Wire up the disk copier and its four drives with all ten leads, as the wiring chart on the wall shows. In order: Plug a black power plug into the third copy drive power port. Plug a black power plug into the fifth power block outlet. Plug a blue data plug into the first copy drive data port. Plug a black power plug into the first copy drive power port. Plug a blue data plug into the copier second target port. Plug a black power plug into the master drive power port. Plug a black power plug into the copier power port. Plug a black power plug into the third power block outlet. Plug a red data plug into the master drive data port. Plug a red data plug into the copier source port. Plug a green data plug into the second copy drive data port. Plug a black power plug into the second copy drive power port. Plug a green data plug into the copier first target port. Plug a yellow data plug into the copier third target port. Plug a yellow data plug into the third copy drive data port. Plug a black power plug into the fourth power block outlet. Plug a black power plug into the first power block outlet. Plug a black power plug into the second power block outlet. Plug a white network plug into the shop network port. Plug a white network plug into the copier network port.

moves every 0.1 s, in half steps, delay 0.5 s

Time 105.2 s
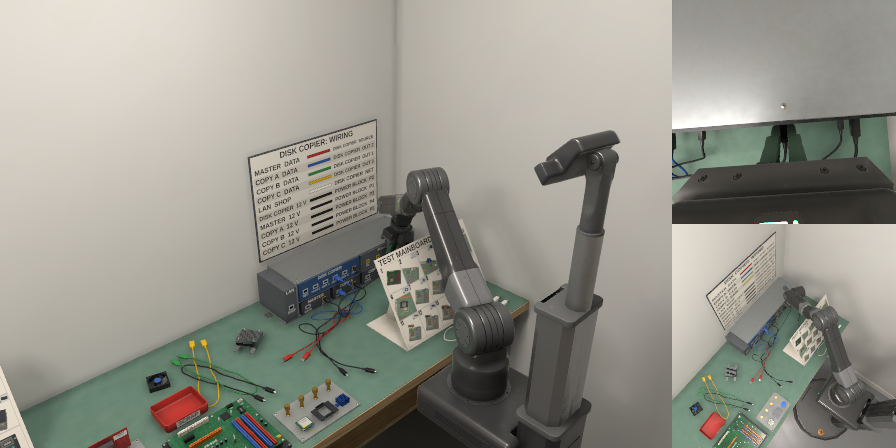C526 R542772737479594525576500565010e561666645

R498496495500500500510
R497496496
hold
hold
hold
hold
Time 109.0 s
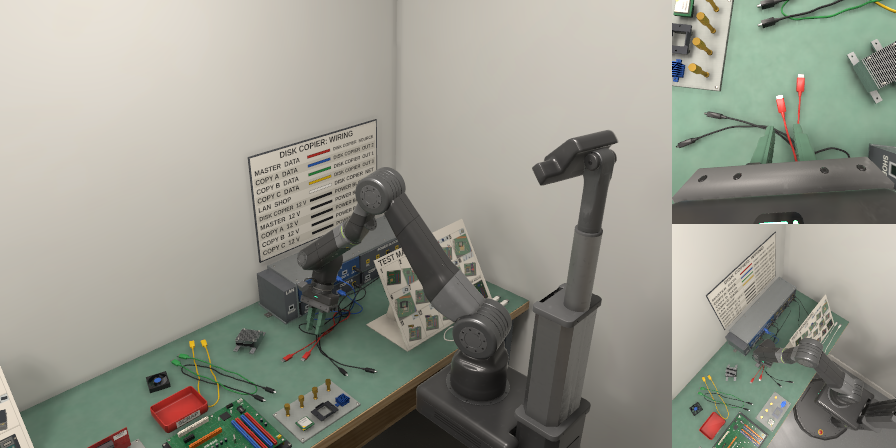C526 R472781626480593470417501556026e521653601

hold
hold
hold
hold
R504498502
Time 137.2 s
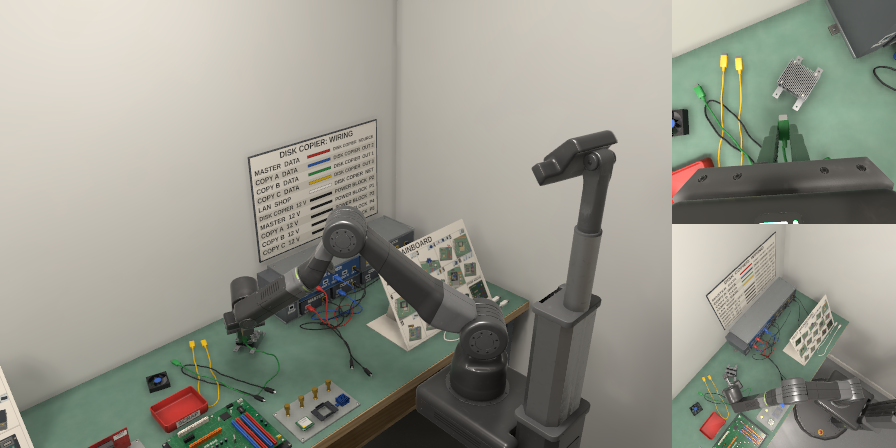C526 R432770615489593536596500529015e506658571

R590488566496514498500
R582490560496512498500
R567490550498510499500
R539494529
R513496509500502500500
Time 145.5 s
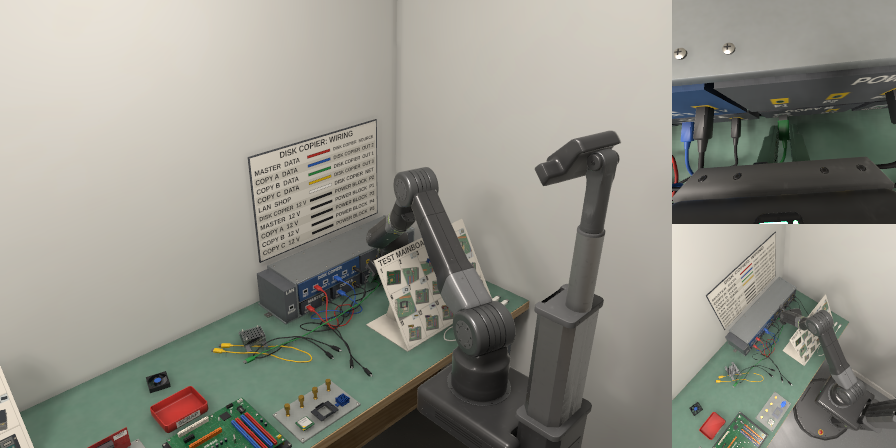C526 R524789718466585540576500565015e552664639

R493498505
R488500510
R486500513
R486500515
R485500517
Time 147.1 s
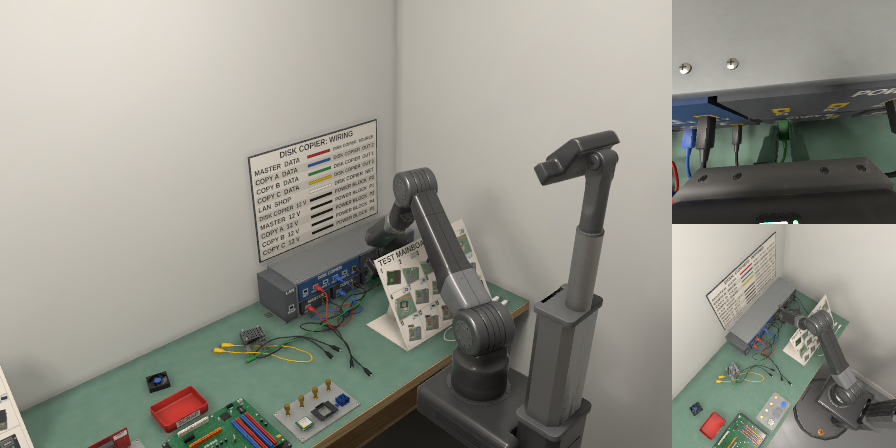C526 R523788720466585541576500565015e552664640

R502500496
R501500498
hold
hold
hold
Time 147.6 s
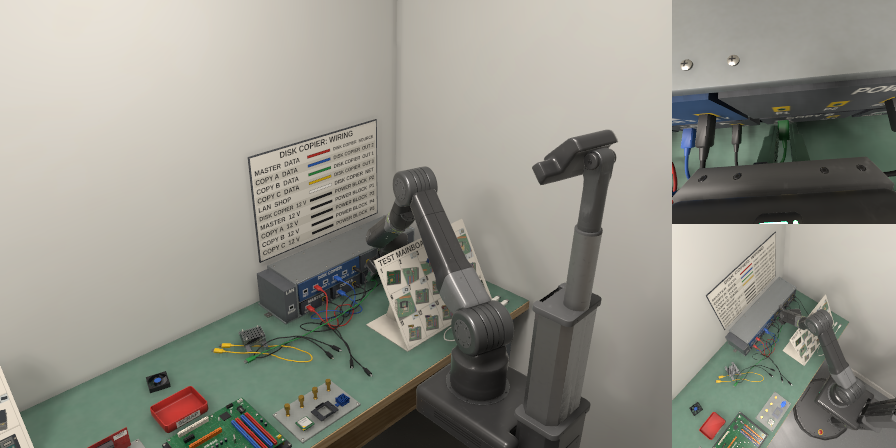C526 R523788720465584541576500565015e552664640

hold
hold
R509464487492500494496
R518428473486498488500
R518404464484492483500
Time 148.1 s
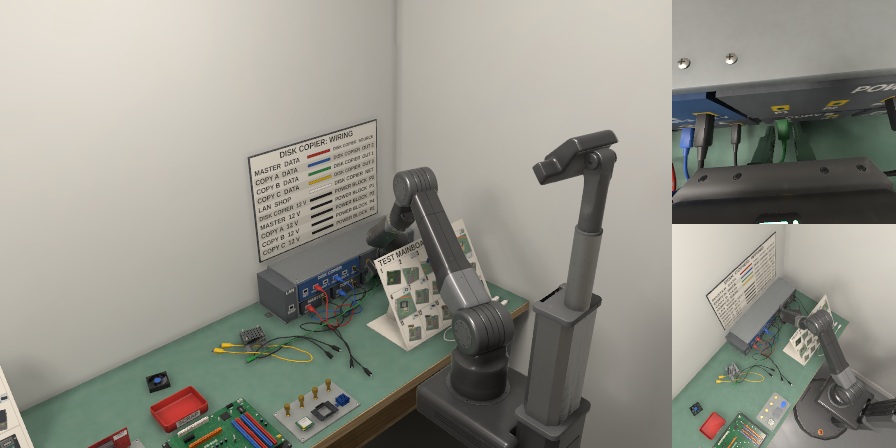C526 R523788720465584541576500565025e552664640

R511406461481484481500
R492430455485468486500
R473464448493454492500
R463486445499446497500
R461496444500446500500
R461500444500446500500
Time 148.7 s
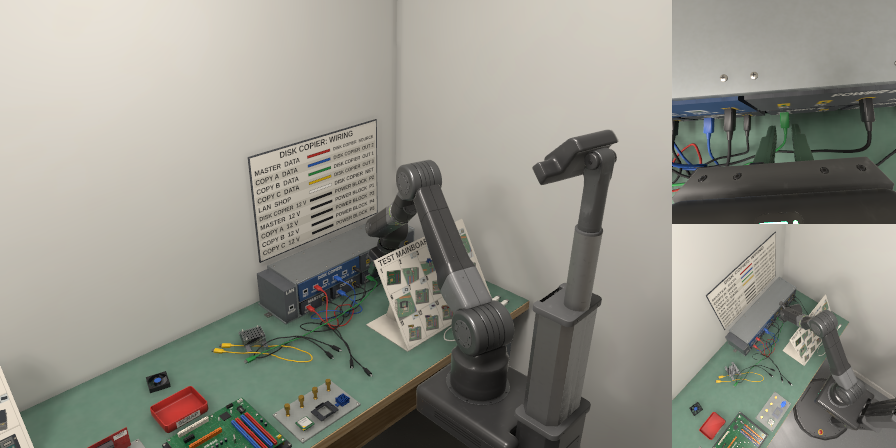C526 R526773715472591531573500568021e555653630

R461498444499446502500
R461498444499446502500
R463498445500446500500
R464498443500446500500
R466498444499446502500
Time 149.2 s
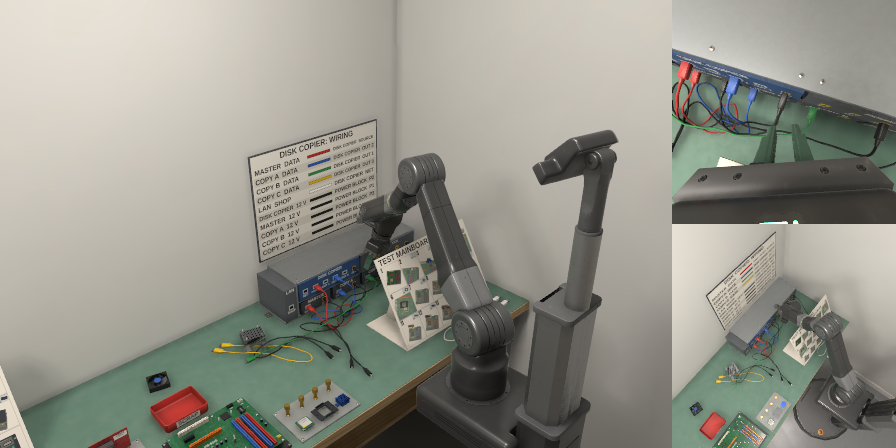C526 R518766701468594513537499593021e553649625

R468502443499446502500
R472504445499448502500
R476504445499448502500
R480506443497446501500
R483508442497446501500
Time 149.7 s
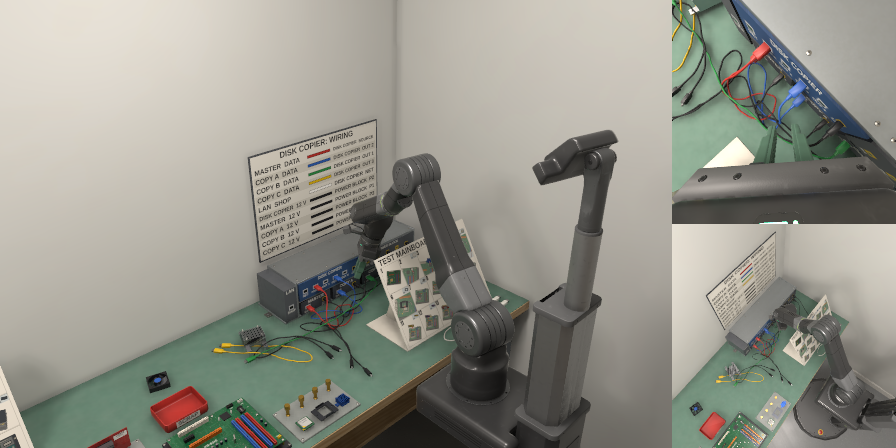C526 R507766685465594494480500598021e549649622

R484510444499446502500
R484510444499446502500
R484508444497448501500
R485508445497448501500
R487508446498446499500
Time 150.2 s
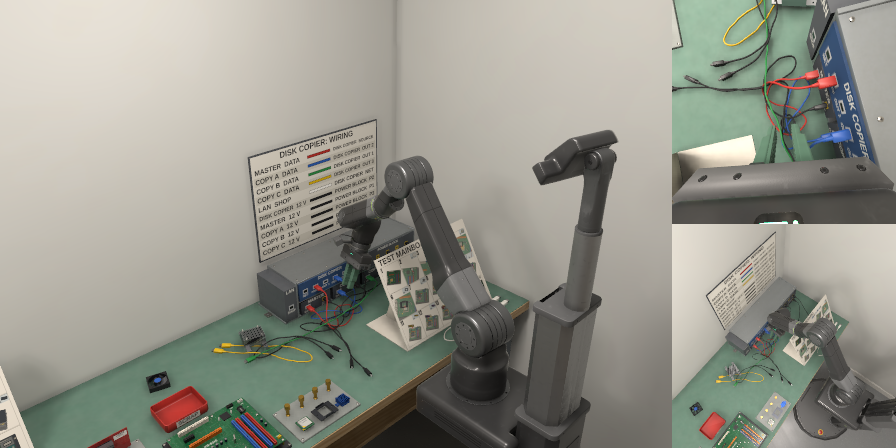C526 R500768671471593478439500579021e543650620

R487510446498446499500
R487510446497448501500
R487508446497448501500
R487508446500446500500
R486510448500446500500
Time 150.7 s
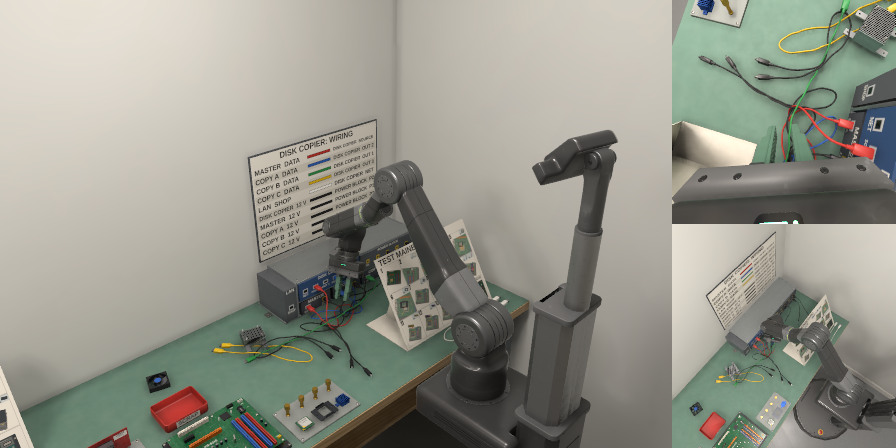C526 R496770657485592465408500539021e536652617

R487512451497448501500
R490518454496448500500
R492526460496450498500
R494534468498452499500
R498538477498458499500
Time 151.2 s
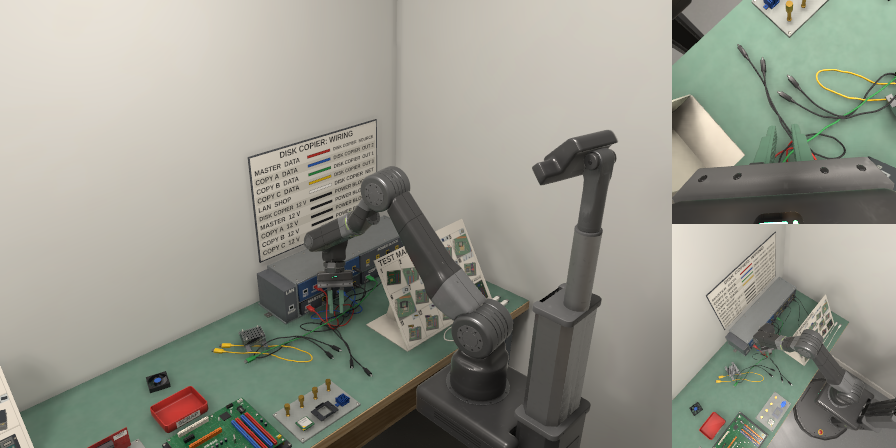C526 R491773642505592461401500488021e527654610

R501528485498474499500
R501512494500488500500
hold
R501500498
hold
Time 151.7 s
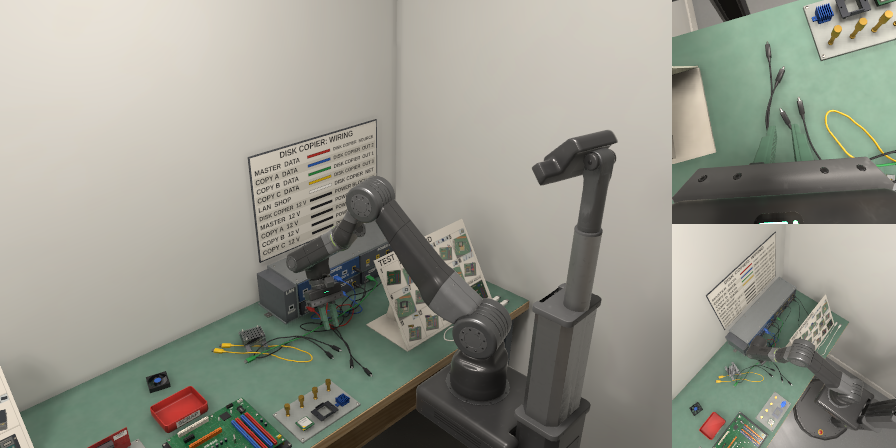C526 R488782631525591466419500441021e516660605

hold
hold
hold
hold
R504498502
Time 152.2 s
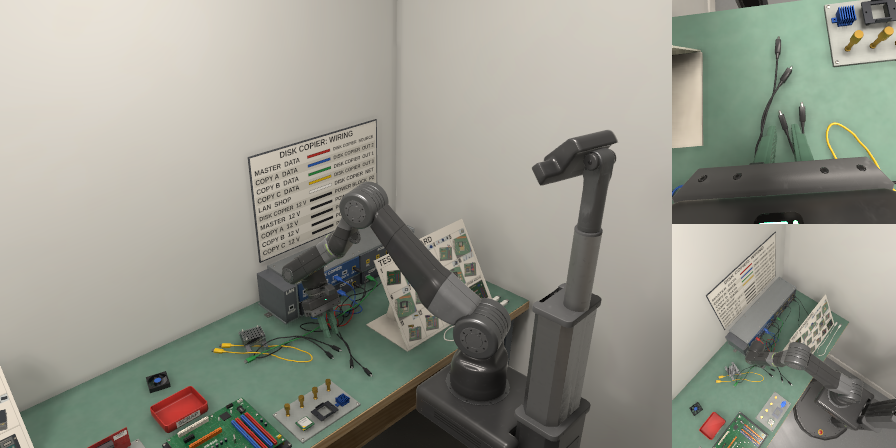C526 R488784630527591468423500436021e515661604

R505498503
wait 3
R509520491
R516540486
R514548487
R509544491501500503500
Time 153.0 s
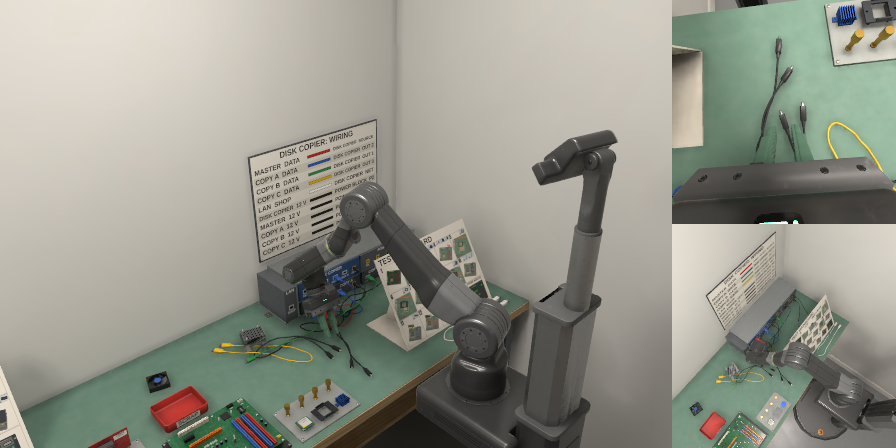C526 R489784631527591467423500437021e515661604

R505528496
R504510497
hold
hold
R502498501500500500479
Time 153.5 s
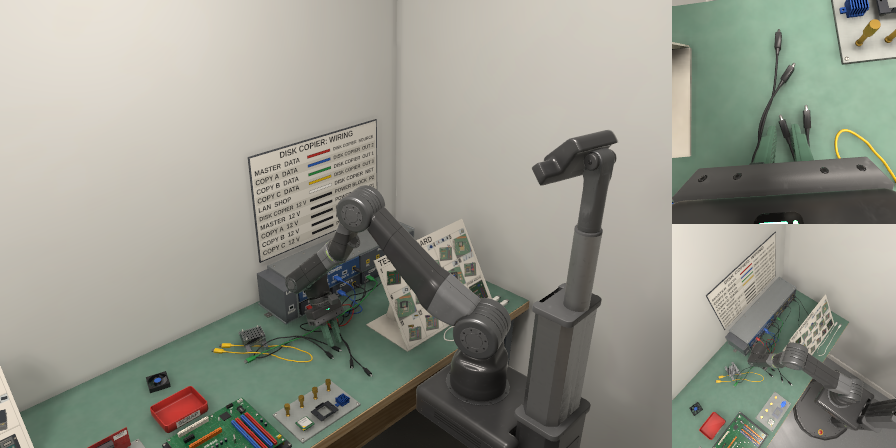C526 R491794628526591468423500437021e512665606

hold
hold
hold
hold
hold
R491470500500510500500
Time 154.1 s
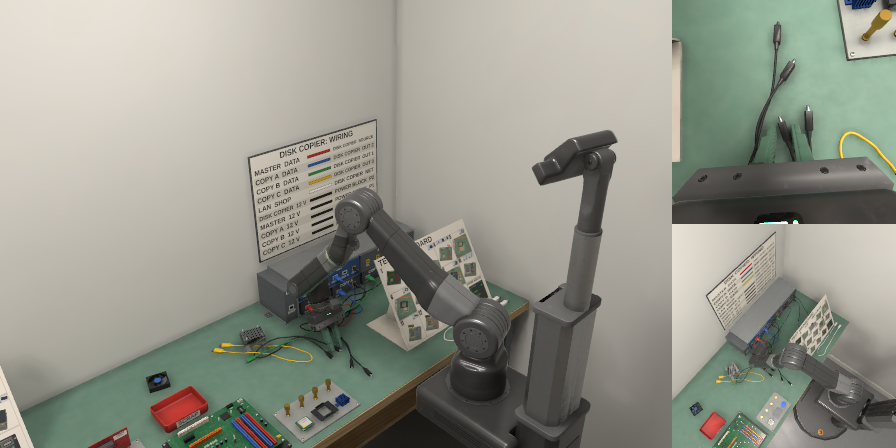C526 R491795628526591468423500437010e512666606

R479440501500522500500
R466430501500534500500
R454436501498544499500
R447438502498550499500
R445438503500552500500
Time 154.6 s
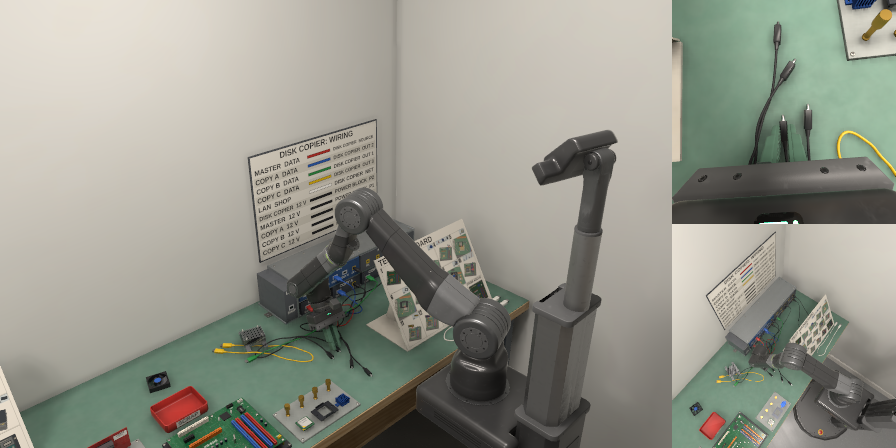C526 R489790628525591466419500441010e513664606

R444438505500552500500
R442442504497550501500
R437444504497550501500
R435446505497550501500
R430450505496550503500
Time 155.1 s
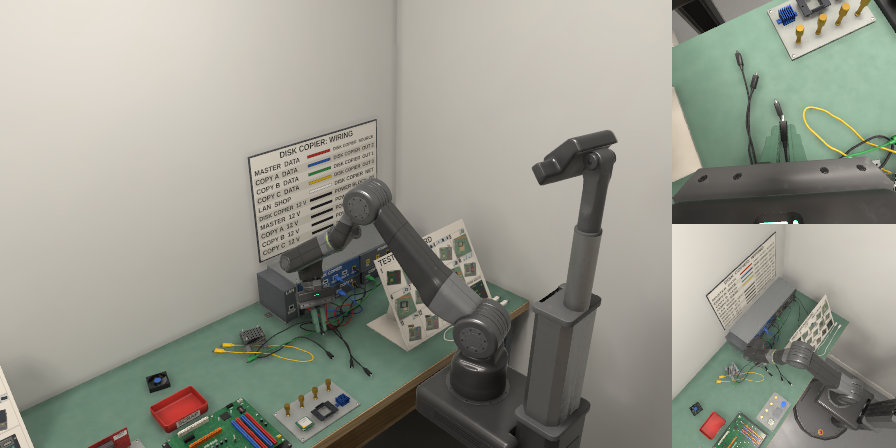C526 R475773629508591459402501481010e519657604

R426452505495550502500
R423454505495550502500
R422456507495552504500
R420456506495552504500
R420454506495550504500
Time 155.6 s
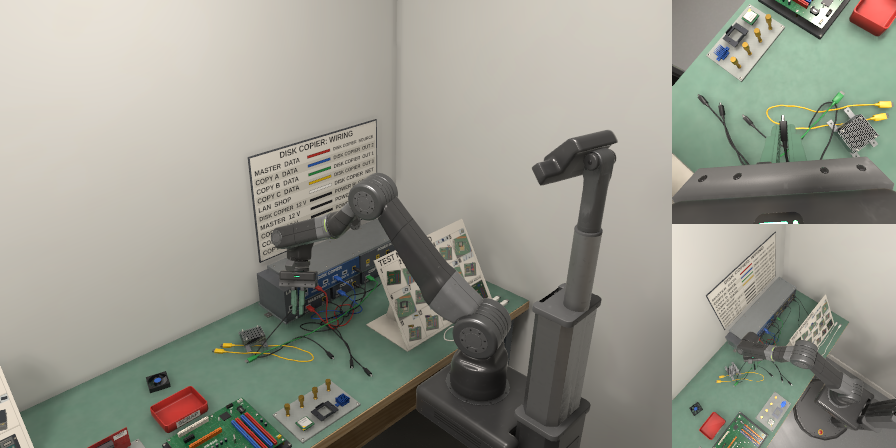C526 R459760631490590457403500524010e521654602

R419456508497550505500
R421456509497550505500
R424454504497550505500
R425452497496552507500
R428448483497552510500
